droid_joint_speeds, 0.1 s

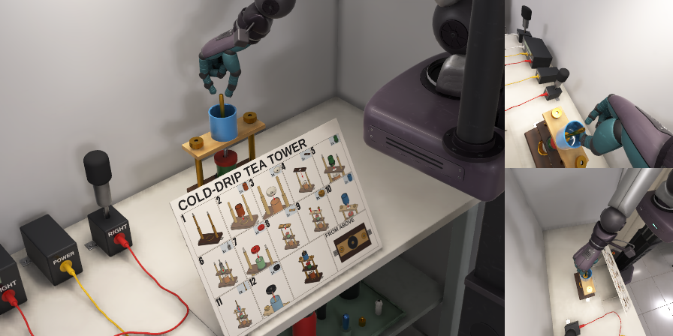R joints -7 36 8 117 -19 -11 8, 514 149 357, 1 1 -100, 91 41 2, 8, tips 15 30 124, 15 64 126, 6 42 72, -10 40 66, -21 39 59. Torso joints 937. Base. Camera -546 1045 1170, 60 -55 -59, -70 -71 -5

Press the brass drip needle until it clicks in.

[-0.05, -0.09, -0.04, 0.10, 0.03, 0.02, -0.01, 0.92, 0.000, 0.000, 0.000, 0.000, 0.000, 0.000, 0.000, 0.000, 0.000, 0.000, 0.000, 0.000, 0.000, 0.000, 0.000, 0.000, 0.000, 0.000, 0.00]
